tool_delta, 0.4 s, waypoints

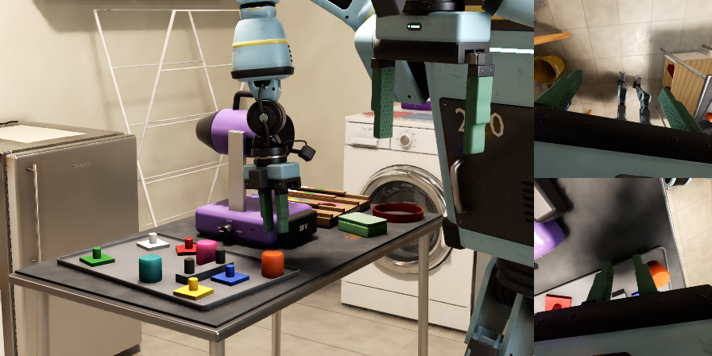R 19 409 1551, 9 99 -12, 67 -15 -73, 30. L 162 124 839, 0 100 0, -61 0 79, 110. Base. Camera 483, 0 20 98, 100 0 0

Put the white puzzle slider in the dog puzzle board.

R416382481514505507500 L500500500500500500500 B500500500
